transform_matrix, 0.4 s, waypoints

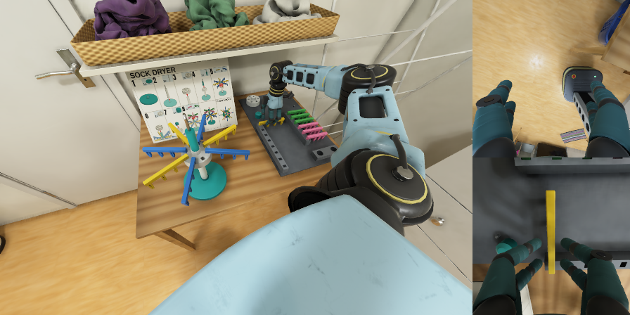R 483 -537 64, 1 5 -100, -94 35 1, 27, tips 18 -22 131, 19 22 131, -19 22 131, -19 -22 131. L 354 377 237, 0 0 -100, 0 -100 0, 112, tips 19 66 131, 19 -66 131, -19 -66 131, -19 66 131. Base. Head -38 54. Camera 110 -46 571, 46 -36 -81, -62 -79 0
right matrix: -0.346 -0.938 0.011 0.483 -0.937 0.346 0.051 -0.537 -0.052 0.007 -0.999 0.064; gripper: 0.027; thumb: 0.018 -0.022 0.131; index: 0.019 0.022 0.131; middle: -0.019 0.022 0.131; ring: -0.019 -0.022 0.131
left matrix: 1.000 0.001 -0.002 0.354 0.001 -1.000 -0.001 0.377 -0.002 0.001 -1.000 0.237; gripper: 0.112; thumb: 0.019 0.066 0.131; index: 0.019 -0.066 0.131; middle: -0.019 -0.066 0.131; ring: -0.019 0.066 0.131
base: 0.000 0.000 0.000
head: -0.663 0.943

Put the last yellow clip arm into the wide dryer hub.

right matrix: -0.347 -0.938 0.012 0.484 -0.937 0.347 0.049 -0.535 -0.050 0.005 -0.999 0.061; gripper: 0.020; thumb: 0.018 -0.016 0.131; index: 0.019 0.017 0.131; middle: -0.019 0.017 0.131; ring: -0.019 -0.017 0.131
